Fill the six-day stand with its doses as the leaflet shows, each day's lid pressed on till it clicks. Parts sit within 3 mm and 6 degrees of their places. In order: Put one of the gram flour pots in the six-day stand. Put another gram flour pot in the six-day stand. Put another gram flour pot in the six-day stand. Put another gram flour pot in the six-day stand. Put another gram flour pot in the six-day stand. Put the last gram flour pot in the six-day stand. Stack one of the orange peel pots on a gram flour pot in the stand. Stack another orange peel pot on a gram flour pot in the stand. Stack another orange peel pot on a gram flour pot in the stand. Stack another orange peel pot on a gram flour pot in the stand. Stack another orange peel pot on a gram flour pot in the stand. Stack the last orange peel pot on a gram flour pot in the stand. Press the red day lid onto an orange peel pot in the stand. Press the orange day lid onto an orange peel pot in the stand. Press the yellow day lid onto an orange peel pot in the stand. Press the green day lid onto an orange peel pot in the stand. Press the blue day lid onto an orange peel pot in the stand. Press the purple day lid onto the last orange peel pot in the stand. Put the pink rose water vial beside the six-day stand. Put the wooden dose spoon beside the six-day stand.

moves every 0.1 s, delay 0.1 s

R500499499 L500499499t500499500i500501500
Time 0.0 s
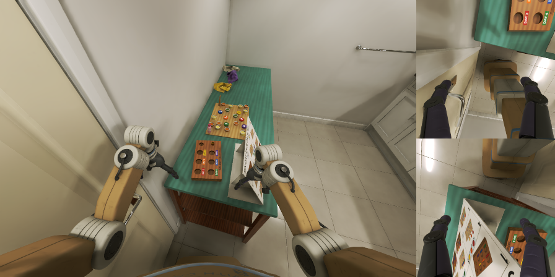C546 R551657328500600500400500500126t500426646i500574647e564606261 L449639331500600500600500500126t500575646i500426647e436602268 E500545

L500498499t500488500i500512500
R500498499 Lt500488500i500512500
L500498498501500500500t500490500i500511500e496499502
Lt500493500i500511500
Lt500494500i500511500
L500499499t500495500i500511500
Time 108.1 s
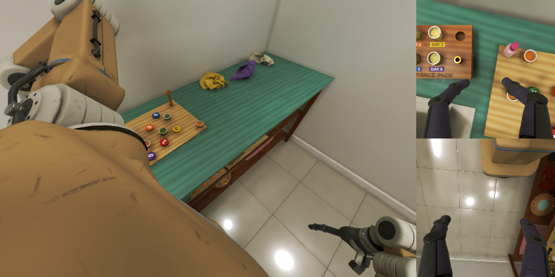C552 R606655258500600500433500575126t500426646i500574647e565604205 L379616344472594520559500581059t500538645i500462646e437521353 E548551

L551503519499509499500
L551503519499509499500
L551503519500509499500
L550503519500509498500
L550504518499509499500
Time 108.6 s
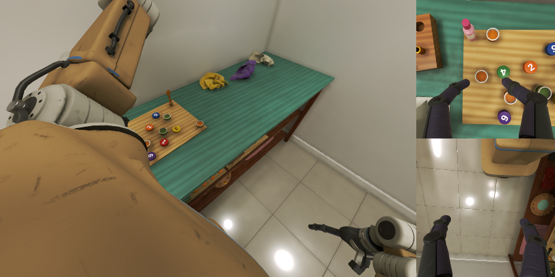C552 R606655258500600500433500575126t500426646i500574647e565604205 L406618355476594524571500570059t500538645i500462646e461518354 E548551

L550505519499509499500
L550505519500509499500
L549504519500509499500
L550504519500509499500
L550505519500509499500
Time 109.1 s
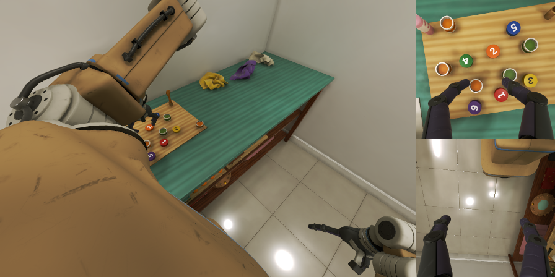C552 R606655258500600500433500575126t500426646i500574647e565604205 L433622366482595526582500557059t500538645i500462646e487519346 E548551

L550506519500509499500
L549505519500509500500
L549505520500509500500
L548506520500509499500
L549507519499509499500e514505487
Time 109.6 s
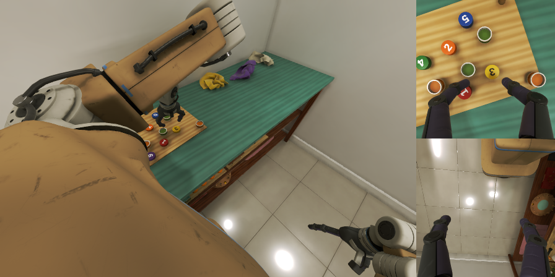C552 R606655258500600500433500575126t500426646i500574647e565604205 L459625377486595528590500543059t500538645i500462646e505523335 E548551

L549507519500509499500e511504489
L549507519500509499500
L541509517500508500500
L530510512500506500500
L517507506e503513499
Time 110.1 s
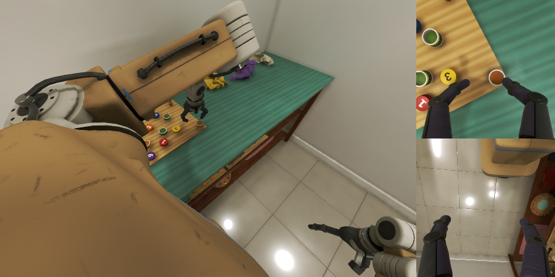C552 R606655258500600500433500575126t500426646i500574647e564604205 L485630387491595528596500528059t500539645i500462646e510527330 E548551

L506502501501501499500
L501499499
hold
L499499499t500495500i500505500
L499507499
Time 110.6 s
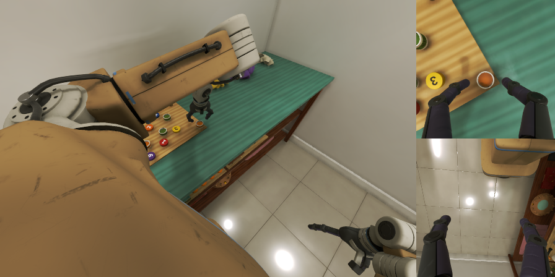C552 R606655258500600500433500575126t500426646i500574647e564604205 L489633389493595529597500526059t500538645i500462646e511530329 E548551

L499516499i500505500
L500520499t500496500i500505500e501525501
L500518499t500496500i500505500
L500511498t500496500i500505500
Lt500496500i500505500
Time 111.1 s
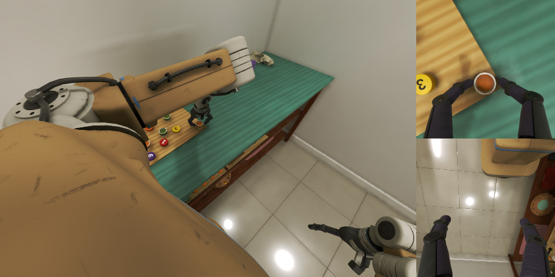C552 R606655258500600500433500575126t500426646i500574647e564604205 L489642389492595529597500526044t500531646i500470646e511538330 E548551

Lt500496500i500505500
Lt500496500i500505500
Lt500501500i500501500
Lt500497499i500505498
Lt500493498i500511497
Lt500490498i500514496
